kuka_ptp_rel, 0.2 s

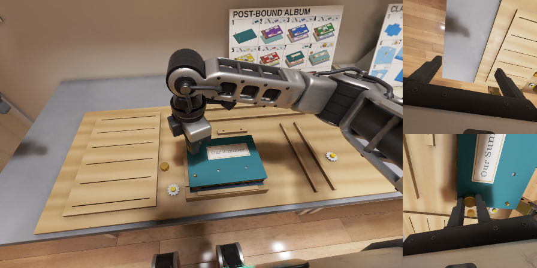R joints 70 18 -78 106 -107 101 155, 370 -16 94, 0 0 -100, -94 -33 0, 23. L joints 106 72 -97 89 -85 99 16, 434 435 215, 0 0 -100, -1 -100 0, 110. Torso joints 398. Base. Head -7 52. Camera 115 -9 465, 61 -8 -79, -12 -99 0

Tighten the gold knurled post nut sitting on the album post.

R: PTP_REL {A1 0.01, A2 0.00, A3 -0.01, A4 -0.01, A5 0.01, A6 0.00, A7 0.06}
R: GRIP(34.0)
